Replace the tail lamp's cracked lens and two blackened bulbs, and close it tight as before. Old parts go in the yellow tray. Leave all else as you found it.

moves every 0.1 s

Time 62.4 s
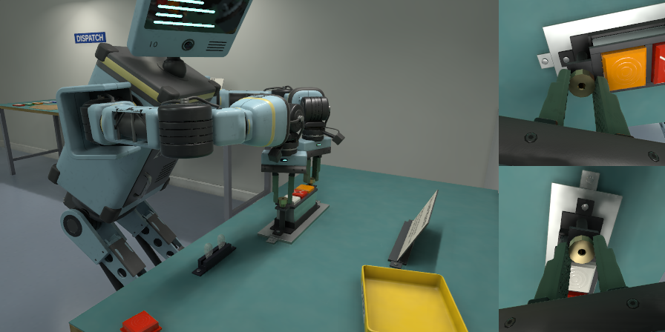C516 R523589475500600500400500503025e474531416 L549589517500600500425500433025e532537592

R500500500500446501500e500500500 L499500500500446500500e500500500
R499500500500446501500 L499500500499446500500
R499500500500446501500 L499500500499446500500
R499500500500446502500e501501501 L499500500499446500500e500500500
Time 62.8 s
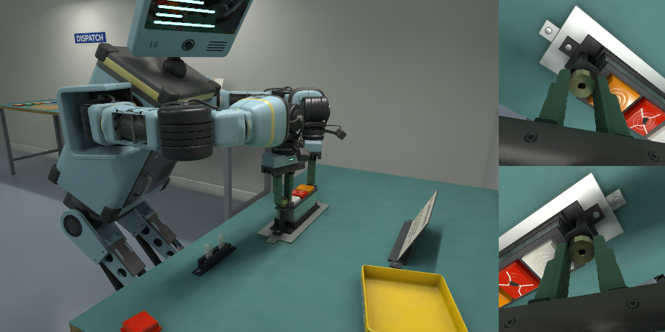C516 R523589475501600500430501428025e474532416 L549589517500600500498500400025e533538592

R499500500500446502500 L499500500499446500500
R499500500500447502500 L499500500499447500500
R499500500499447502500e501500501 L499500499499447500500e500500501
R499500500499446501500 L499500499499446499500
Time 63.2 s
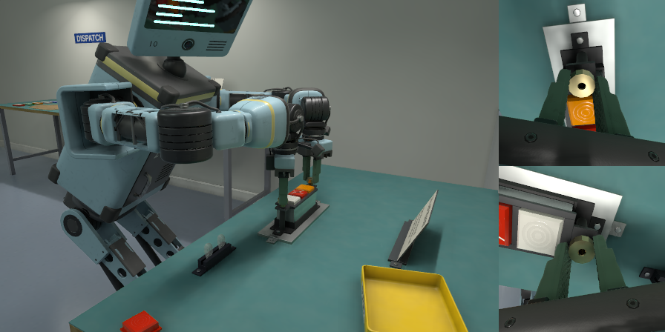C516 R523589475501600501504501400025e474533416 L549589517499600501572501430025e532538592

R499500500499446501500 L500500499499446499500
R499500500499446501500e501499501 L500500499499447499500e500500501
R499500500499446501500 L500500499499446499500
R499500500499446501500 L500500499499446499500
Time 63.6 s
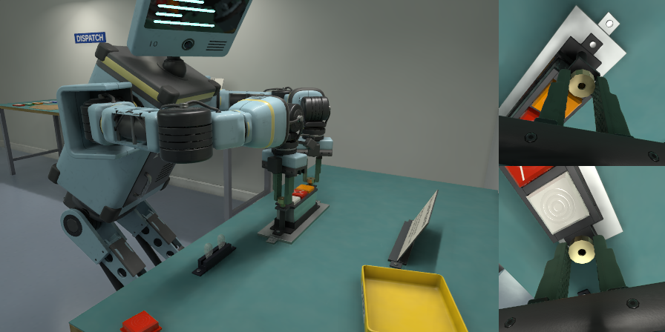C516 R523589475501600501577500436025e474533416 L548589517499600500600501506025e532538592

R499500500499446501500e501500501 L500500499499446499500e500501501
R499500500499446501500 L500500499499446499500
R499500500500446501500 L500500499500446499500
R499500500500446502500e501500501 L500500499500446500500e500500500
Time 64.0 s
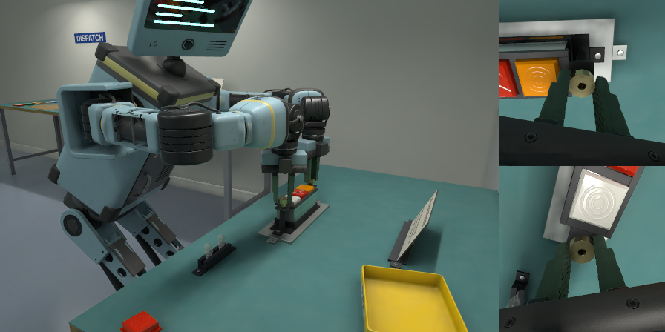C516 R523589475501600500599499512025e474534416 L548589517500600500563500577025e532539592

R499500500500446502500 L500500499500446500500
R500500500500446502500 L500500500500446499500
R500499500500446502500e501499501 L500499500500447499500e500500500
R500499499500446501500 L500499500499446500500
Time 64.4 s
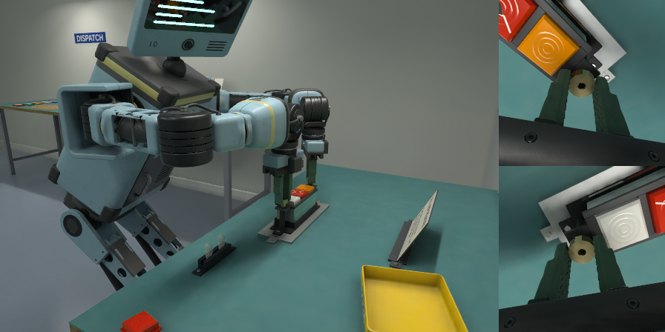C516 R523589475500600501558499581025e474534416 L548589517500600500487500599025e532540592

R500499499499446501500 L500498499499446500500
R500499500499447501500e501499501 L500499500500446500500e500499500
R500499500500446501500 L500499500500446500500
R500498500501446501500 L500499500500446500500
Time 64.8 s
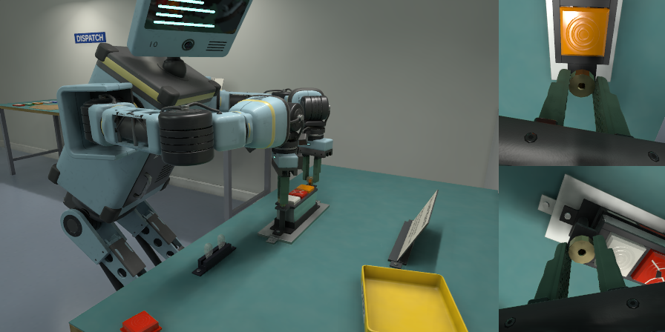C516 R523588475500600500491500600025e474534416 L548589517500600500425500566025e532540592

R500499500501450501500e500499500 L500499500500450500500
R500499500500469500500 L500499500500469500500
R500499500500489500500 L500500500500489500500
hold
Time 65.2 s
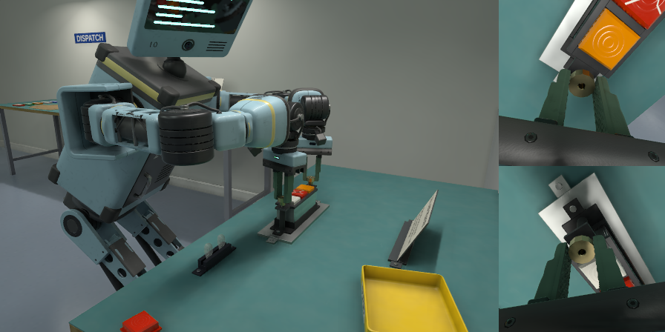C516 R523588475500600500437500578025e474534416 L548588517500600500401500513025e532541591

hold
R500489500 L500490500
R500479497500502500500 L503481500e500487500
R502479481500510499500 L516479499
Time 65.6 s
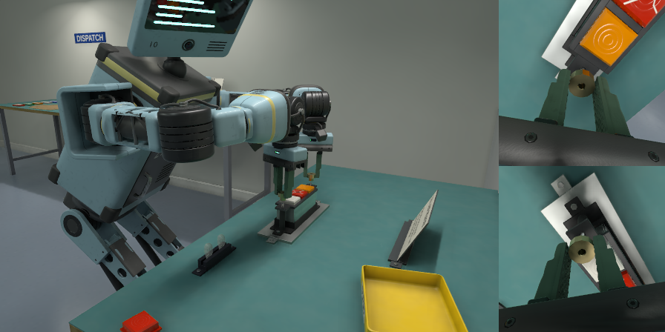C516 R523583475500600500438500578025e474531416 L549584517500600500401500513025e532538591

R503486462500520500500 L531484497
R505496448500527500500 L544494495
R506506443500529500500 L550507495500500499500
R505518445500529500500e478505483 L545524496
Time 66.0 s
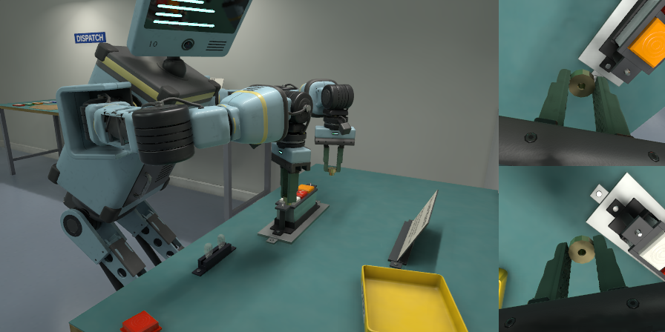C516 R525581454500600500470500596025e464532408 L566582515499600500401499513025e532536583

R504528454499525500500e482509487 L534538497
R503542472499514500500e490518493 L519547498
R501552490e497522498 L506548499
R500544499 L500539500
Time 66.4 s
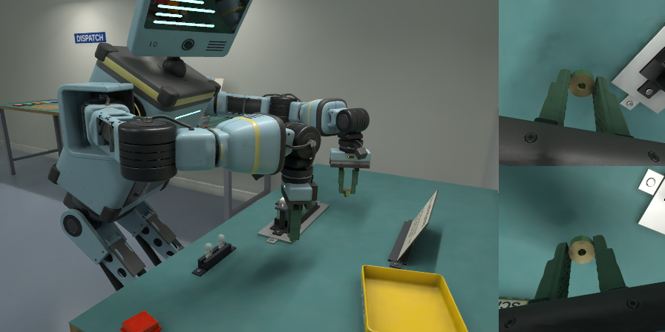C516 R527599441499600500494500600025e460538404 L576600514500600500401500513025e530544576

R500530501 L500525501
R500519501500500499500 L500515500
R499512500 L500511500
R499506500 L500506500
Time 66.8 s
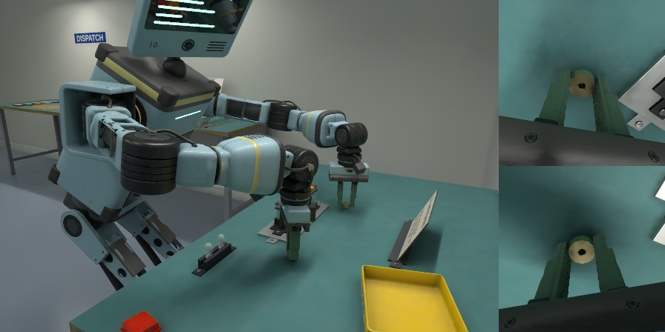C516 R527608441500600500494500600025e460543405 L576609515500600500401500513025e529549576

R500502500
hold
hold
R500502500500500500517 L500501500500500501517
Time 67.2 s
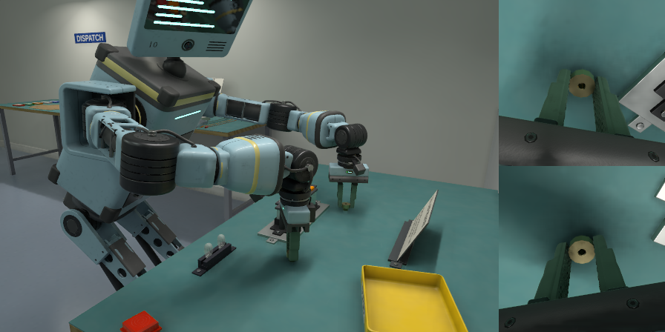C516 R527608441500600500494500600028e460543405 L576609515500600500401500513025e529549576

hold
L500501500500500500500
hold
hold
